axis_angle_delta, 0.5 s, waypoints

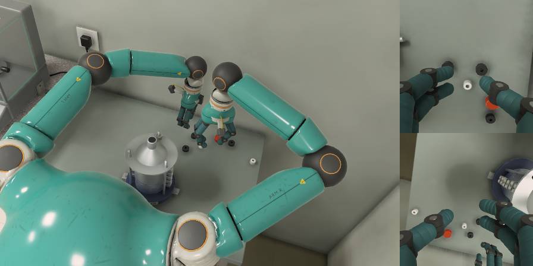R 402 -162 263, 0 0 -100, -44 90 0, 30, tips 0 -24 146, 12 23 147, -12 23 147. L 579 -28 119, 0 1 -100, 100 -6 0, 30, tips 0 24 145, 12 -23 146, -12 -23 147. Base. Camera -238 -270 999, 65 15 -74, 35 -93 12

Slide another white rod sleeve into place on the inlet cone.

right position: -0.7 -9.2 0.0; rotation: -0.89 0.46 -0.04 0.3; gripper: 3.0; thumb: 0.0 0.0 0.0; index: 0.0 0.0 0.0; middle: 0.0 0.0 0.0
left position: 0.5 -6.5 -7.1; rotation: -0.09 -0.07 0.99 2.7; gripper: 3.0; thumb: 0.0 0.0 0.0; index: 0.0 0.0 0.0; middle: 0.0 0.0 0.0
